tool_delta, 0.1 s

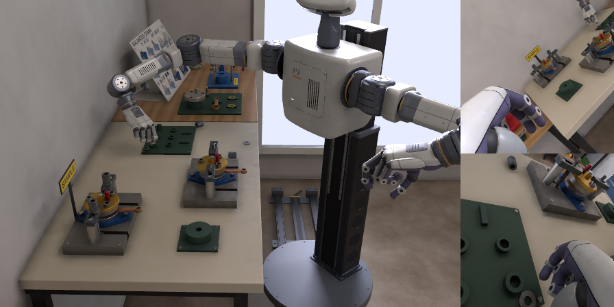R -310 811 1556, 0 100 0, 74 0 -68, 21, tips 16 22 106, 17 72 108, 6 43 75, -10 40 66, -21 39 60. L 315 562 868, -29 95 11, 89 31 -32, 38, tips 15 -20 124, 24 -73 125, 6 -73 125, -10 -40 66, -22 -39 59. Camera 842, -1 48 88, 100 1 0

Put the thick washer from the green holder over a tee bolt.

R498499514t500501501i500500500m500500501r500500500l500500500 L500500500500500500499t500501500m500500500r500499499l500500500
